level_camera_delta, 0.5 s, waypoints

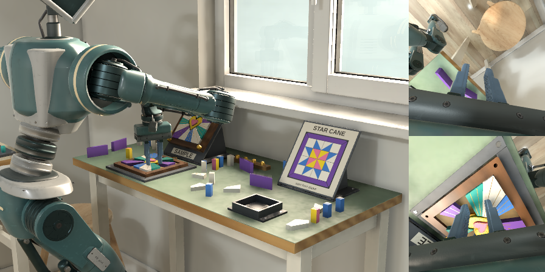R -170 533 1791, 0 100 2, -94 1 -33, 28. L -494 418 2097, 0 100 -1, 18 1 98, 28. Base. Camera 572, 0 25 97, 100 2 0

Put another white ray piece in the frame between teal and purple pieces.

R566472472498452500500 L500500500 B500500500
